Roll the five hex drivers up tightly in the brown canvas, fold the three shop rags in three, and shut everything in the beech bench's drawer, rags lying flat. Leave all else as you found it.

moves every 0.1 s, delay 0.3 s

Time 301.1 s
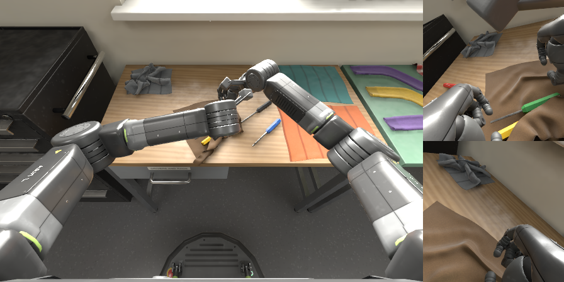C556 R513632376482598491457500590013t518527607i518567608m506544574r490540566l479539559e581589298 L498625340512599512569500428016t517475607i517431608m506457574r490460566l479460559e432587302 E500552

R498507500 L500501499
R499504499500501500500 L500500499
R499502499
hold
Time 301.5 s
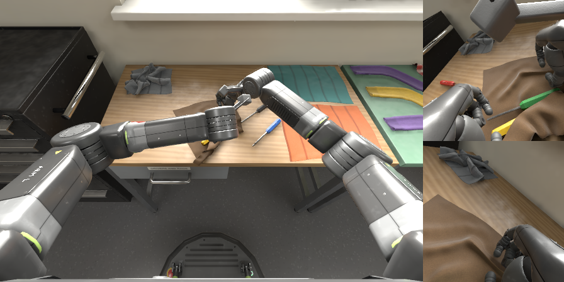C556 R512637376482598491457500590013t518527607i518567608m506544574r490540566l479539559e580591297 L497628340512599512569500428016t517475607i517431608m506457574r490460566l479460559e432588301 E500552

R500499499
hold
hold
hold
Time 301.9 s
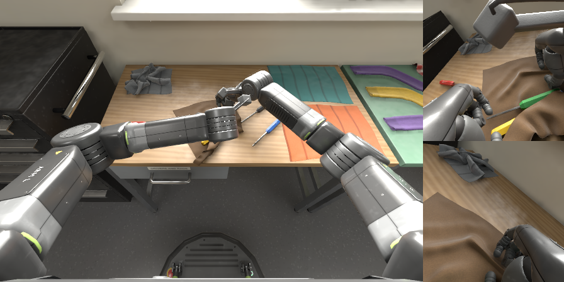C556 R512638376482598491458500591013t518527607i518567608m506544574r490540566l479539559e579592297 L498628340512599512569500428016t517475607i517431608m506457574r490460566l479460559e432588301 E500552

L499499499
hold
L499499499
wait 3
R499499499
R499500499
R499501499
R499501499
hold
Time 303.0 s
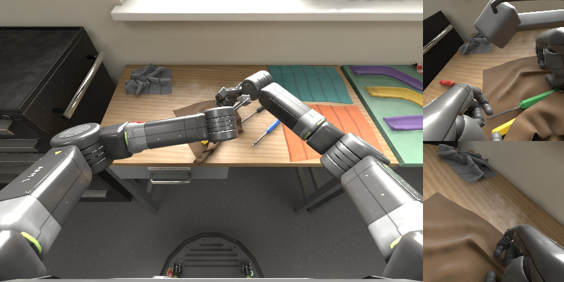C556 R512638376482598491458500591013t518527607i518567608m506544574r490540566l479539559e579592297 L497628340512599512569500428016t517475607i517431608m506457574r490460566l479460559e432588301 E500552

hold
R500499499
hold
R500500499
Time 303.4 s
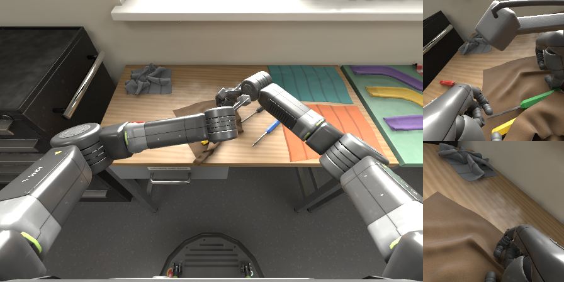C556 R512639376482598491458500591013t518527607i518567608m506544574r490540566l479539559e579592297 L497628340512599512569500428016t517475607i517431608m506457574r490460566l479460559e432588301 E500552

R499501499
R499501499
hold
R500500498
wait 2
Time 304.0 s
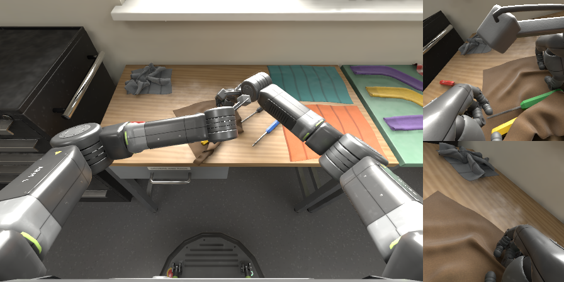C556 R511640376482598491458500591013t518527607i518567608m506544574r490540566l479539559e579592297 L497628340512599512569500428016t517475607i517431608m506457574r490460566l479460559e432588301 E500552

Rt499500500i499500500
hold
R499500499i499500499 L498500498
L496502497
R500501499 L493505495
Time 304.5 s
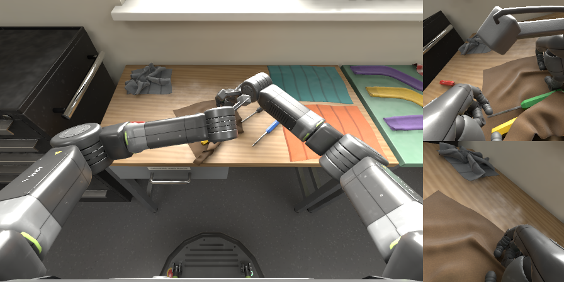C556 R511640376481598491458500591013t517528606i517566608m506544574r490540566l479539559e579592297 L497628340512599512569500428016t517475607i517431608m506457574r490460566l479460559e432588301 E500552

L491508493
L491508492
Rt500499500i500500501 L492508492
L494509494
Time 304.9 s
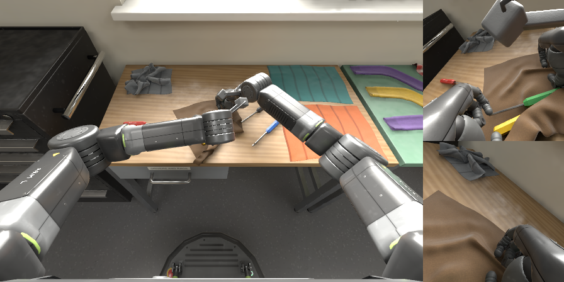C556 R511640376481598491458500591013t517528606i517567607m506544574r490540566l479539559e579592297 L495630339512599512569500428016t517475607i517431608m506457574r490460566l479460559e430589301 E500552

L496509496
L498509498
L500509499
Rt500500501 L502508501
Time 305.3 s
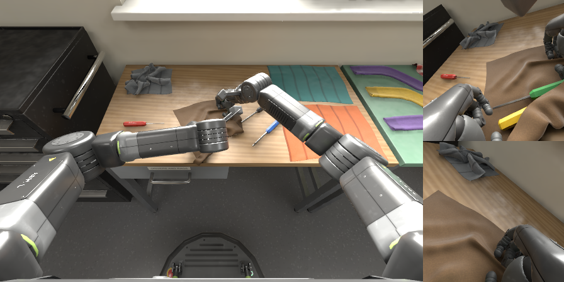C556 R511640376482598491458500591013t517527606i517566607m506544574r490540566l479539559e579592297 L492634336512599512569500428016t517475607i517431608m506457574r490460566l479460559e427591298 E500552

L504505503
L506501505
L507499506e507496504
L507498507e507495504
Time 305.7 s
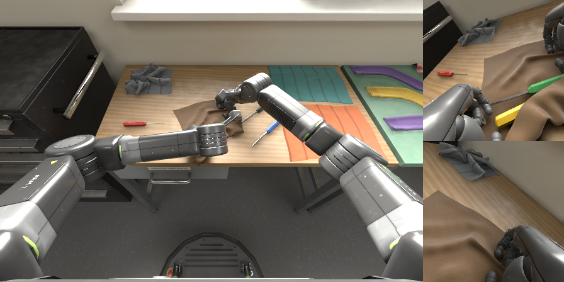C556 R511640376481598491458500591013t517527606i517566608m506544574r490540566l479539559e579593297 L493638337512599511569500428016t517475607i517431608m506457574r490460566l479460559e427593297 E500552

L507499506e508497503
L506499505
L505499503
hold
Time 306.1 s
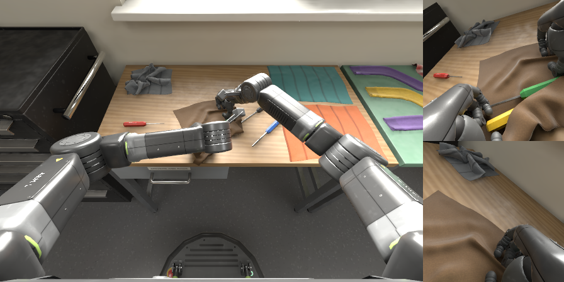C556 R511640377481598491458500591013t517527606i517566608m506544574r490540566l479539559e579593297 L496638340512599512569500428016t517475607i517431608m506457574r490460566l479460559e430592299 E500552

Ri499501500 L501499500
hold
hold
hold
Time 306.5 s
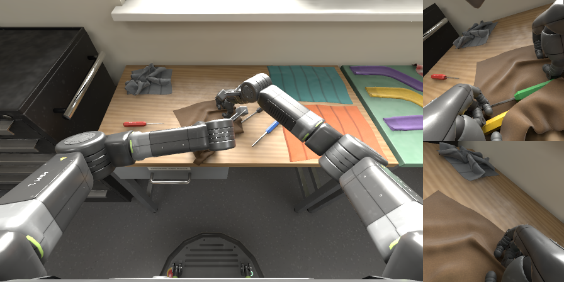C556 R511640377481598491458500591013t517527606i517566608m506544574r490540566l479539559e579593297 L497638341512599512569500428016t517475607i517431608m506457574r490460566l479460559e432592299 E500552

Lt500496500i500504500
Lt500495500i500505500
Rt500499501 Li501505500
Li501505500
Lt501498500i501505500
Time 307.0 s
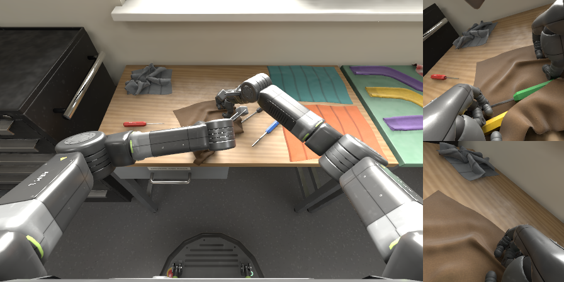C556 R511640376481598491458500591013t517527606i517567607m506544574r490540566l479539559e579593297 L497638341512599512569500428011t517472607i517434608m506457574r490460566l479460559e432592299 E500552

Li500505500
Lt500497500i499500500
Ri500500501 Lt500496499i500500499
Lt500495499i500500499
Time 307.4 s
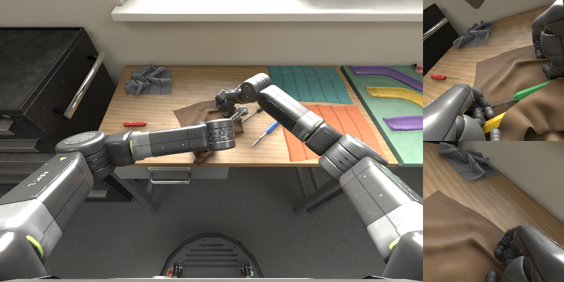C556 R511640376481598491458500591013t517527606i517567608m506544574r490540566l479539559e579593297 L497638341512599512569500428006t517470607i518439608m506457574r490460566l479460559e432592299 E500552

Lt500495499
hold
Lt501498498i501503498
Lt501495497i501507497m500500497r500500498l500500498
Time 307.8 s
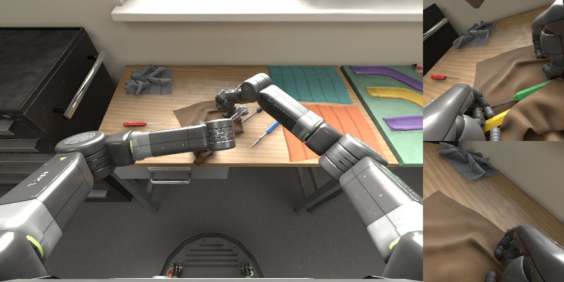C556 R511640377481598491458500591013t517527606i517566608m506544574r490540566l479539559e579593297 L497638341512599512569500428005t517468607i518438608m506457574r490460566l479460559e432592299 E500552

Lt501491495i502510495r500500497
Lm500500497r500500497l500500497
Lm500500497r500500497
Ri499501500 Li501510495m500500497r500500497l501499498
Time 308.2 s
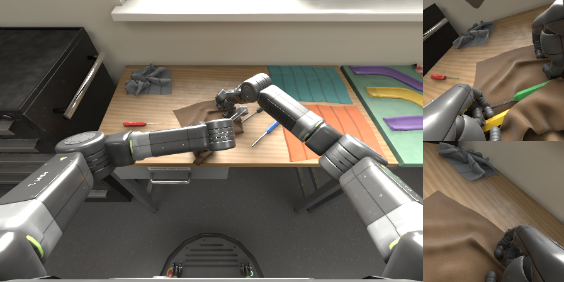C556 R511640377481598491458500591013t517527606i517566608m506544574r490540566l479539559e579593297 L497638341512599512569500428004t517467607i518438608m506457573r490460565l479460558e432592299 E500552

Lm500500497r500500497l501499498
hold
Li502510495m500500497r500500497l500500498
Rt499499501
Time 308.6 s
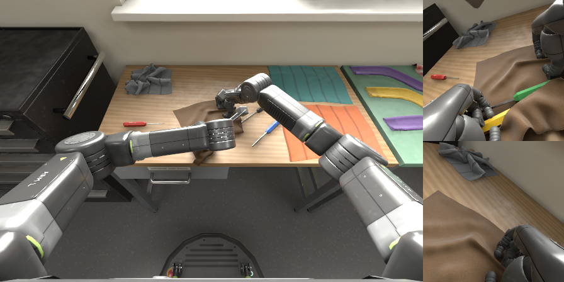C556 R511640377481598491458500591013t517527606i517567608m506544574r490540566l479539559e579593297 L497638341512599512569500428004t517467607i518439608m506457568r490460561l479460555e432592299 E500552

L499499499m500500497r500499498l500500498
L497498498
L496498496
L494498494m500499499r499499499l500499499
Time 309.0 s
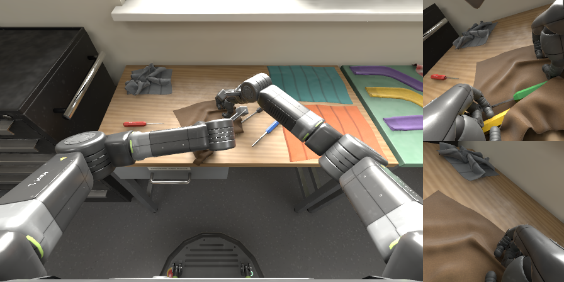C556 R511640377481598491458500591013t517527606i517567608m506544574r490540566l479539559e579593297 L497638341512599512569500428004t517467607i518439608m506457565r491460558l479459553e432592299 E500552

L493499494
L493498493
Ri500500501 L493498493m500499499r500498499
L493498493
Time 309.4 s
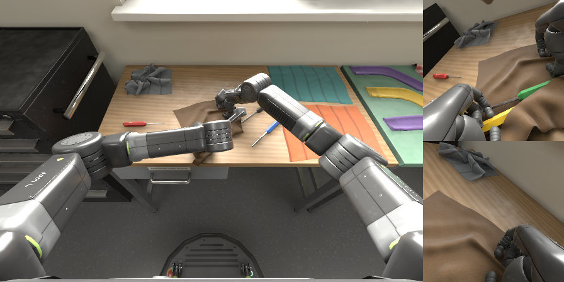C556 R511640377481598491458500591013t517527606i517567608m506544574r490540566l479539559e579593297 L495638339512599512569500428004t517467607i518439608m506456563r490459557l478459551e430592299 E500552

L492498494
L493498493
R500501499 L493498493
Rt500499500i499500500 L493498493
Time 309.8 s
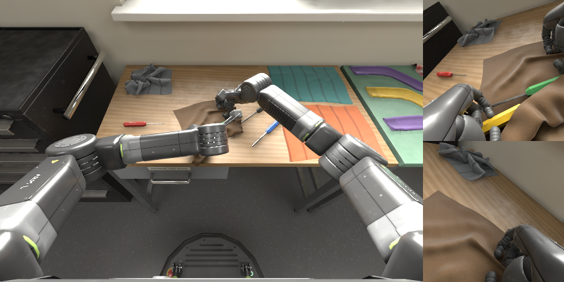C556 R511640377481598491458500591013t517527607i517567608m506544574r490540566l479539559e579593297 L493638337512599512569500428005t518467607i518439608m506455563r490457556l478458551e428592298 E500552

L494498495
L496499496
hold
L499499498
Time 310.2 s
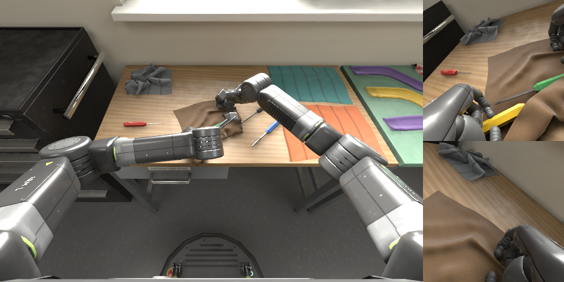C556 R511640377481598491458500591013t517527606i517566608m506544574r490540566l479539559e579593297 L490637334512599512569500428005t518467607i518439608m506455562r490457556l478458551e424593297 E500552

hold
hold
hold
hold
Rt500500501 L499499498
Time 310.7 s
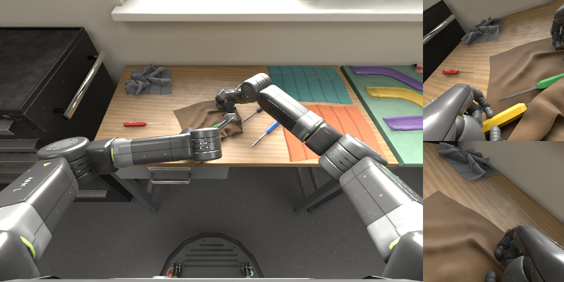C556 R511640377481598491458500591014t517527606i517566608m506544574r490540566l479539559e579593297 L489637333512599512569500428005t518467607i518439608m506455562r490457556l478458551e423593296 E500552

L497498497
L494498495
L492498492e491497499
L491498491
L490496491
Ri500501499 L489496491500501500500
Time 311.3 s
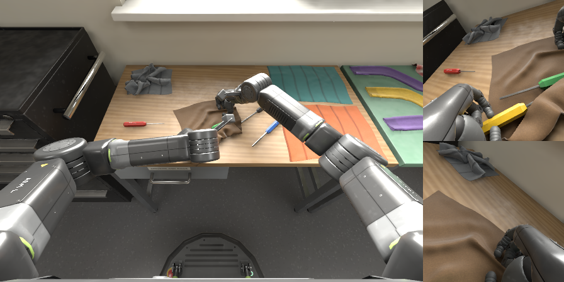C556 R511640377481598491458500591013t517527607i517566608m506544574r490540566l479539559e579593297 L487637332512599512569500428005t518467607i518439608m506455562r490457556l478458551e422593296 E500552

L487496493500503501500
L484495495499507501500
Ri500500501 L482493497498509502500
Ri500499501 L480491499498511503500
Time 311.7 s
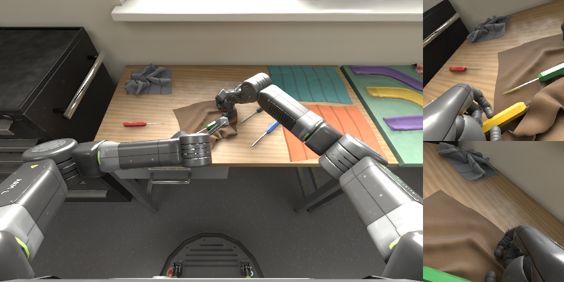C556 R511640377481598491458500591013t517527607i517567607m506544574r490540566l479539559e579592297 L483636328512599512568500427004t518467606i518439608m506455562r490457556l478458551e417592294 E500552

L480491500498512503500
L479492501498512503500
L477493503498512503500e472481491
Rt499500500 L474494507499512502500e470480487
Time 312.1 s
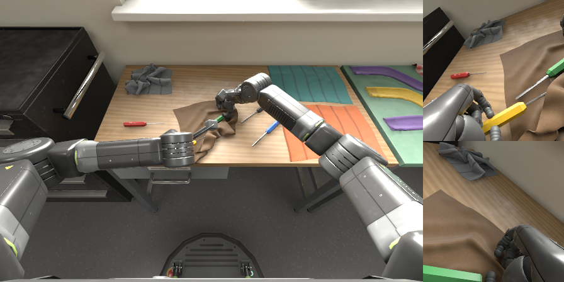C556 R512640377482598491458500591013t518527607i517567608m506544574r490540566l479539559e579592297 L474633328510599507556500417004t518466606i518439608m506455562r490457556l478458551e406587291 E500552

L471496511499511502500e470481484
L469498514499511502500e471483481
L468499515500510502500e473484480
L469499515500510501500e475484480
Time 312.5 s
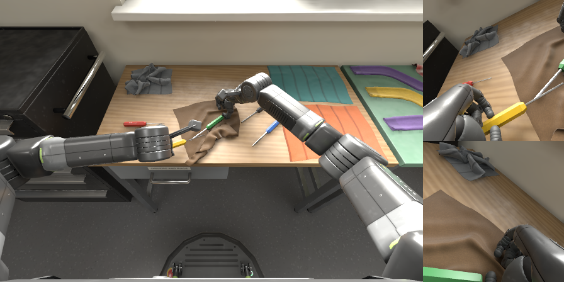C556 R512640377482598491458500591013t517527606i517567608m506544574r490540566l479539559e579592297 L465631330507600504542500409004t518466606i518439608m506455562r490457556l478458551e397581288 E500552

L469499514499510501500
L468498515500511502500
L468498516500511502500
L469499515500510502500
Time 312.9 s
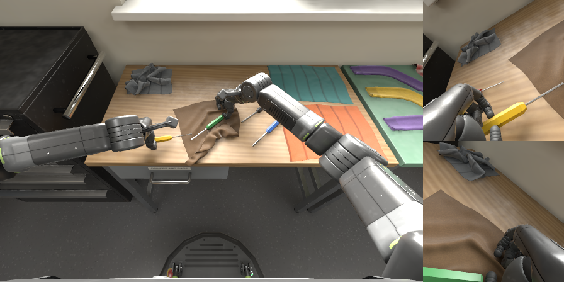C556 R512640376482598491458500591013t517527606i517566608m506544574r490540566l479539559e579592297 L450631337505600501526500403004t518466606i518439608m506455562r490457556l478458551e383572278 E500552

L470499515500510502500
Rt501500500 L470499514500510502500
L473500513501509501500
L479503510501507501500
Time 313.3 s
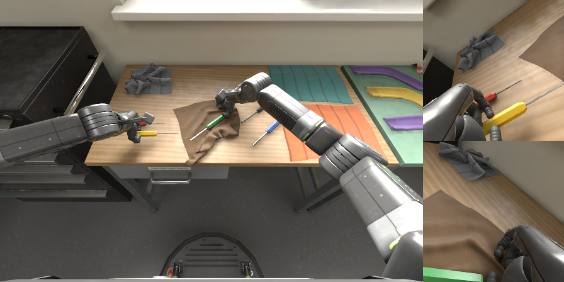C556 R512640377482598491458500591013t517527606i517566608m506544574r490540566l479539559e579592297 L436631344502600500511500401004t518466606i518439608m506455562r490457556l478458551e377567270 E500552

Ri500501500 L487506506500505501500
Rt500500501 L494509502
L499510500
R500501499 L501510499e502501503
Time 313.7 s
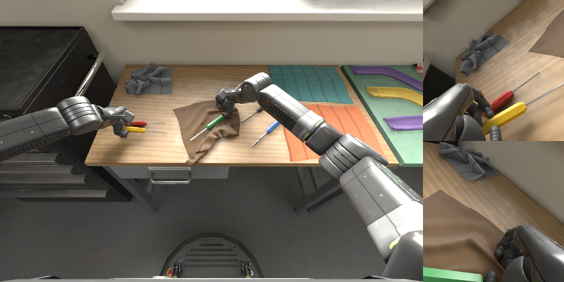C556 R512640377482598491458500591013t518527606i517566607m506544574r490540566l479539559e579592297 L427632348500600500500500400004t518466606i518439608m506455562r490457556l478458551e375565267 E500552

L501508499
Rt499499501 L501506499
L501505499
Ri499500501 L501503499
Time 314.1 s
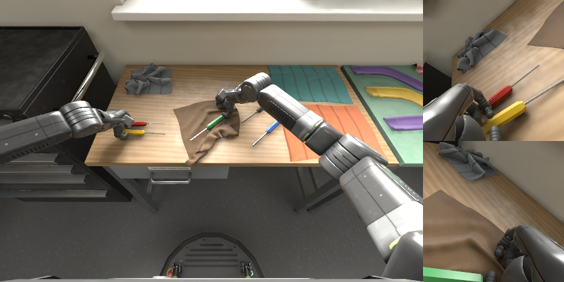C556 R512640377482598491458500591013t518528606i517567607m506544574r490540566l479539559e579592297 L426637348500600500499500400004t518466606i518439608m506455562r490457556l478458551e375566267 E500552

R501501499 L501502499
hold
R501501499
hold
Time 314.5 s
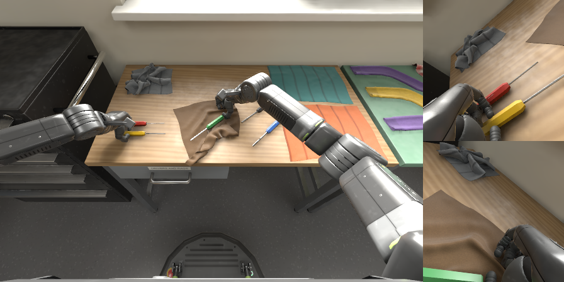C556 R512640377482598491458500591013t517527606i517567608m506544574r490540566l479539559e579592297 L426639348500600500499500400004t518467606i518439608m506455562r490457556l478458551e375567267 E500552

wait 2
R501499499t500499500 Lt500493496i502508496
R501496499 Lt500498499i501503499
R501491499 Lt500501500i500499500
R501487499t500501500i500500499 Lt500501500
R501484499 Lt500502501i499497500
